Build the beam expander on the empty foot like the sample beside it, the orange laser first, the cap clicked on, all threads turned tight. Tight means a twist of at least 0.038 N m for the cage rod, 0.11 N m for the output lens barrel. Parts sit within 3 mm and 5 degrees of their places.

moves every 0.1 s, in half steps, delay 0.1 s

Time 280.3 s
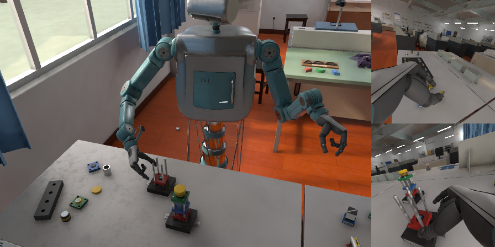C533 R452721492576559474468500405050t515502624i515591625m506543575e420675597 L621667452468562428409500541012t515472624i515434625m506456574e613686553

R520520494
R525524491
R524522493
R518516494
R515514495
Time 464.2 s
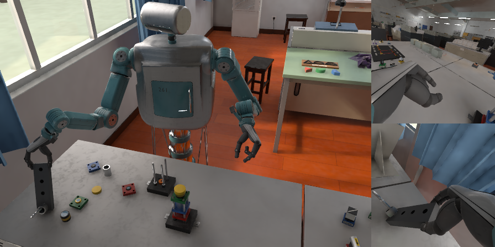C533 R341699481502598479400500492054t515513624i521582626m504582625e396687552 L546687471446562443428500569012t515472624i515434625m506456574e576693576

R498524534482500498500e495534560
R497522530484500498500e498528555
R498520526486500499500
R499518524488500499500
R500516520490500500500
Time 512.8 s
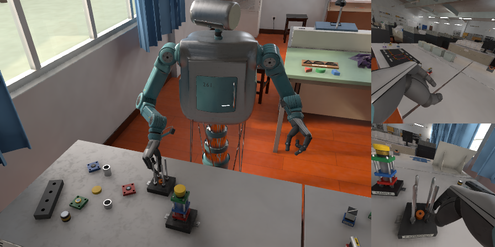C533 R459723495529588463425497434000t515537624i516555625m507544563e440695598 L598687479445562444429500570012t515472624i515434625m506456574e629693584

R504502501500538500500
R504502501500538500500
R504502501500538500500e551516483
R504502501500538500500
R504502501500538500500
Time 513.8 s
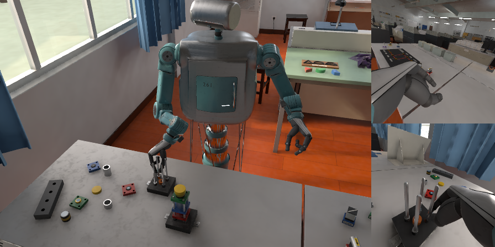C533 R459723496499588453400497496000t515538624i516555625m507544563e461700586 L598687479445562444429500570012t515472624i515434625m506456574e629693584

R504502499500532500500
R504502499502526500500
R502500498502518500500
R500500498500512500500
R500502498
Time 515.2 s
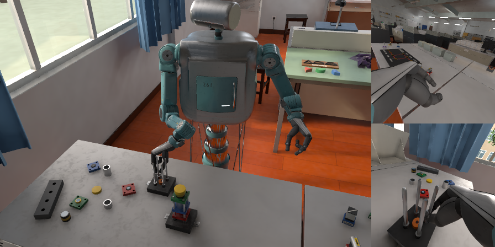C533 R460723496488588454402497519000t515536624i516557626m507544563e469700580 L599687479445562444429500570012t515472624i515434625m506456574e629693584

R500500498t500497500i499503500
Rt500496500i499504500
Rt500497500i499504500m500500502
hold
Rm500499507
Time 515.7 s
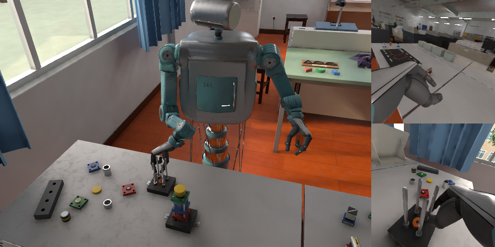C533 R460724495488588455402497519006t515532624i515561626m507544564e469700580 L598687479445562444429500570012t515472624i515434625m506456574e629693584

Rm500499504
hold
R501500504m499500502
R501500513500500498500
R503500523498500498500e489504520
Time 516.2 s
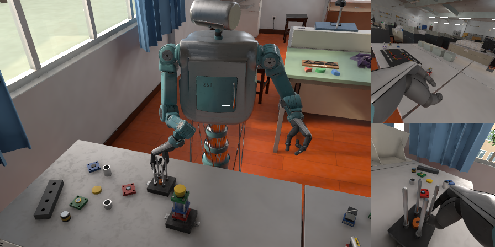C533 R460724496488588454402497519006t515532624i515562626m506543569e469700581 L598687479445562444429500570012t515472624i515434625m506456574e629693584

R503498531495500497500m500500502
R500500529490504498500m500500502
R494502517485506501500m500500502
R488502508479510503500m500500502
R487502505472512506500m500500502
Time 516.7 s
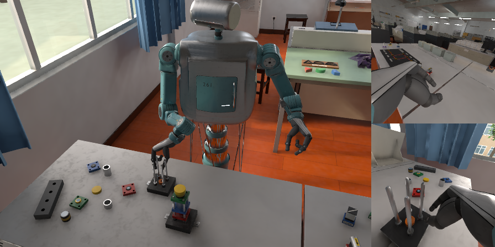C533 R459723502488584447402500522006t515532624i515562626m506543572e467701589 L599687479445562444429500570012t515472624i515434625m506456574e629693584

R485504505470514508500
R487504505469514510500
R487504503471514510500m500501501
R489504502471512510500
R486504497473512510500
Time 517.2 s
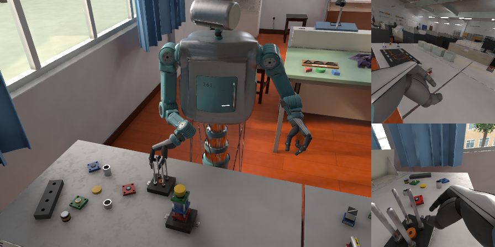C533 R455723502475566429406500534006t515532624i515562626m506543574e468702595 L598687479445562444429500570012t515472624i515434625m506456574e629693584

R484504490479510510500
R476502480486508507500e489498483
R466502468
R460500458496502501500
R461500456498500500500
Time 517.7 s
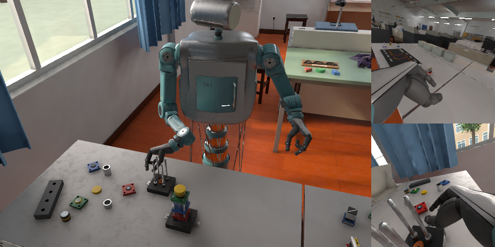C533 R448724496466553423408500540006t515532624i515562626m506544574e465702590 L598687479445562444429500570012t515472624i515434625m506456574e629693584

R467500464
R475500476
R494500482
R516500485
R525498491
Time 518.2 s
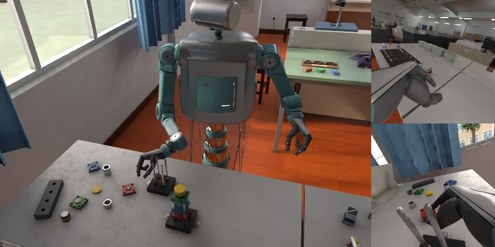C533 R443724489466553422408500540006t515532624i515562626m506544574e465700584 L598687479445562444429500570012t515472624i515434625m506456574e629693584

R522498503
R523500507t500497501
R526500512
R530498513t499493502
R532498513t498491501
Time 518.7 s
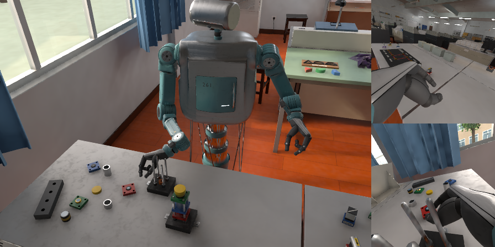C533 R445724490466553422409501540000t517538624i515562626m506544574e466701586 L598687479445562444429500570012t515472624i515434625m506456574e629693584

R532498511t498489501
R531498509t498489501e508500502
R525498508t499488501
R525500508t499486502
R527500508t499485502
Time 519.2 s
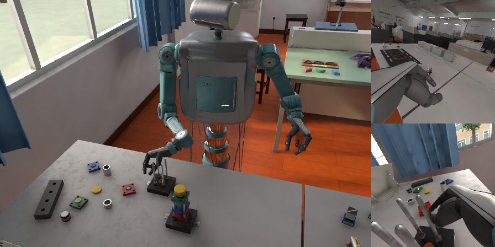C533 R449724494466553422408501540000t515538623i515562626m506544574e467701589 L598686479445562444429500570012t515472624i515434625m506456574e629693585

R527498508t499484503
R527498506t499483503
R527498506t500482503
R527498506t500482502
R523500507t501483502
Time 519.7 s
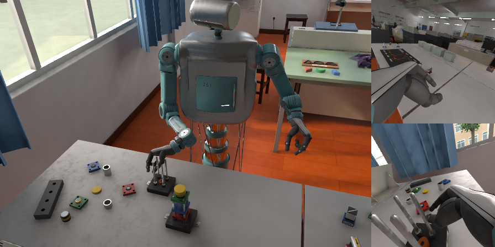C533 R453724497466553422408500540003t514535624i515562626m506544574e469702591 L598687480445562444429500570012t515472624i515434625m506456574e629693585

R515500507t501482502
R500498510
R492498508t501482503
hold
R503498503t501489502
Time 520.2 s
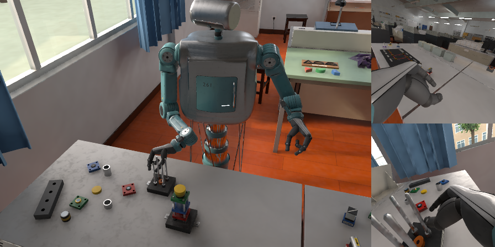C533 R453724499466553423409500541012t515526625i515562626m506544574e468702593 L598687479445562444429500570012t515472624i515434625m506456574e629693585

Rt501492501
Rt501494501
R494498490t500495500
R474498472t500497500
R455498455t501498500
R447500445t502500500e473490457
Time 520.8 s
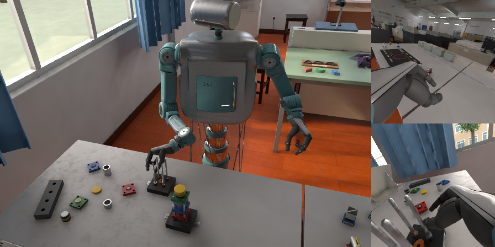C533 R449724497466553422408500540013t513525625i515562626m506544574e466701590 L599687480445561444429500570012t515472624i515434625m506456574e629693585

R464500451t502502500
R498498471t500506499
R519500490t500507499
R522500503t499506499
R525500508
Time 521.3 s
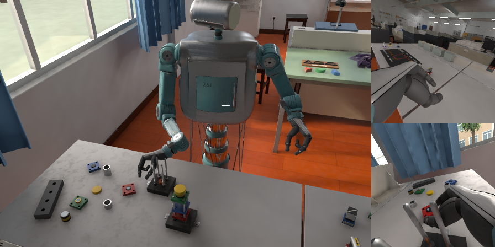C533 R444724488466553422408500540006t516533624i515562626m506544574e465700584 L598687479445562444429500570012t515472624i515434625m506456574e629693584

R526500512
R528500514t498496500
R531500515t497493501
R534500514t497490501
R532500511t497488502
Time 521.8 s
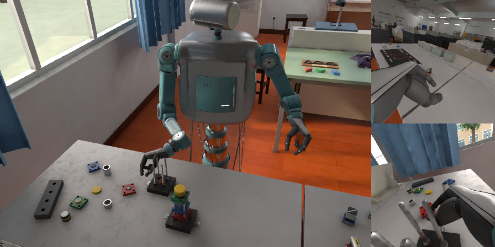C533 R447724492467553422408501540000t516539623i515562626m506544574e466701588 L598686480445562444429500570012t515472624i515434625m506456574e629693585

R523500507t498488501
R525500508t499486502
R525500508t499485502
R527500508t499484503
R527500508t499483503
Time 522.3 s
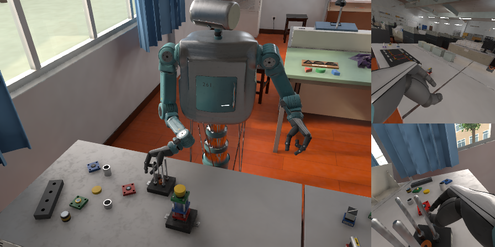C533 R451724495466553422408501540000t515538623i515562626m506544574e468702590 L598687480445562444429500570012t515472624i515434625m506456574e629693585

R527500508t499482503
R527498508t500481503
R523498507t500482502
R515498507t501482502
R500500510t501481502
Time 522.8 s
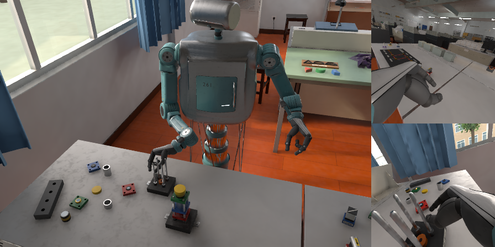C533 R454724498466553423409500541004t514535623i515562626m506544574e470702592 L598687479445562444429500570012t515472624i515434625m506456574e629693584

R480500500e479500501
R464498478
R451498454t501490502
R447500443t502494502
R466500449t504498501
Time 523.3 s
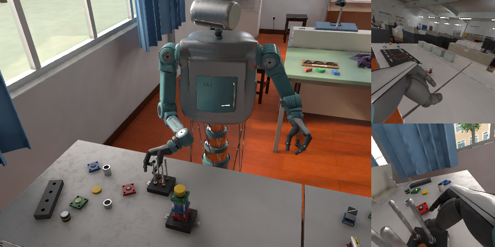C533 R446724494466553422408500540018t513520626i515562626m506544574e464701588 L598687480445561444429500570012t515472624i515434625m506456574e629693584

R498498471t503503500
R519500490t502507499
R524500501t501507499
R525500506t500505499
R528500510t499502499
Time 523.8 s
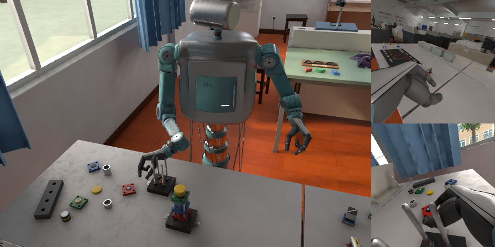C533 R444724489466553422408501540010t517529625i515562626m506544574e465700585 L598686479445562444429500570012t515472624i515434625m506456574e629693584

R530500513t497499500
R533500516
R532500513t495492501
Rt495490501
Rt496489501
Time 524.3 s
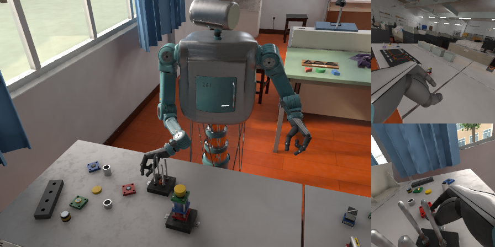C533 R448724492468554422408502539000t515538624i515562626m506544574e467701588 L598686480445562444429500570012t515472624i515434625m506456574e629693584

R512500494t498488501
Rt499486501
R517500498t499486502
R522500503t499485502
R527500506t499484502
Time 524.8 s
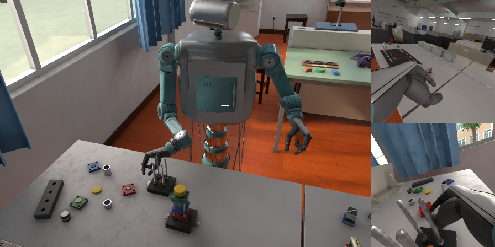C533 R448724492467553422408501540001t515537623i515562626m506544574e467701588 L598687480445562444429500570012t515472624i515434625m506456574e629693584

R531500509t499484502
R531500509t499483502e510500500
R531500507
R529498507t499481502
R529498508
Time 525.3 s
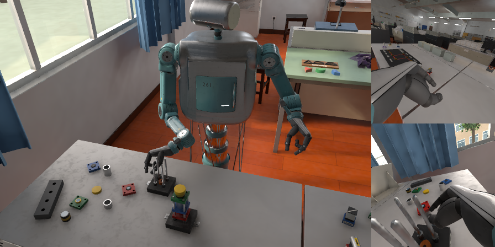C533 R451724496466553422409501540002t515537623i515562626m506544574e468702590 L598686480445562444429500570012t515472624i515434625m506456574e629693584

R529498508t499479503
R527500506t500480503
R517500508
R502500511t500480503
R497500514t500481502
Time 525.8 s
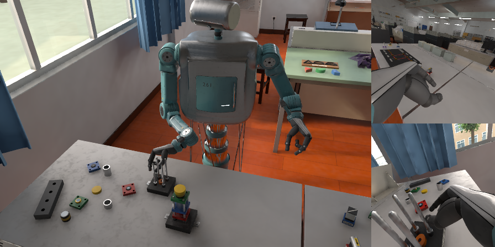C533 R454724499466553423409500540007t515532624i515562626m506544574e469702593 L598687479445562444429500570012t515472624i515434625m506456574e629693584

R504500519
R512498521504496499500t499483500i500503499
R513498517509490496500t499486500
R505500507516484493500t500493500i500503500
R496502501520480492500t500511499
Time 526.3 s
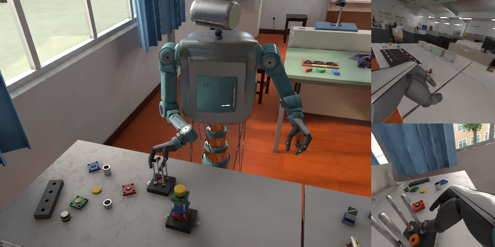C533 R455724503470557424407500536027t515513625i515564625m506544574e467702597 L599687479445561444429500570012t515472624i515434625m506456574e629693585

R497500497524478493500t500515499e469496503
R498498498526476494500t500514499
R499498496528474494500
R497500495528474494500
R497502495528474496500
